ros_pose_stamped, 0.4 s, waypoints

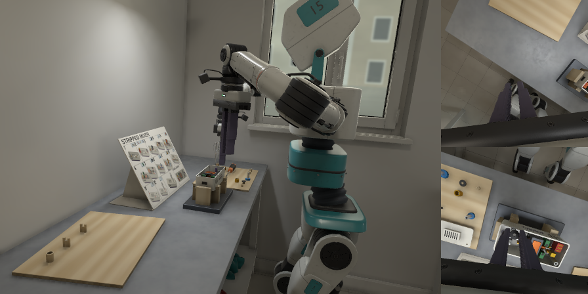R 412 -105 165, 0 0 -100, -12 99 0, 20. L 318 320 308, 1 0 -100, 65 -76 0, 15. Base. Camera 167 1175 486, 19 -96 -20, -98 -21 6
right_pose: {position: {x: 0.4125, y: -0.1049, z: 0.1647}, orientation: {x: -0.062, y: 0.998, z: 0.000, w: 0.000}}
right_gripper: {position: 0.0203}
left_pose: {position: {x: 0.3176, y: 0.3199, z: 0.3076}, orientation: {x: -0.938, y: -0.347, z: -0.004, w: 0.000}}
left_gripper: {position: 0.0149}
base: {forward: 0.0000, left: 0.0000, turn_left: 0.000}

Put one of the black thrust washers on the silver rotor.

right_pose: {position: {x: 0.4211, y: -0.1054, z: 0.1613}, orientation: {x: -0.065, y: 0.998, z: 0.000, w: 0.001}}
right_gripper: {position: 0.0012}
left_pose: {position: {x: 0.3176, y: 0.3197, z: 0.3077}, orientation: {x: -0.938, y: -0.347, z: -0.003, w: 0.000}}
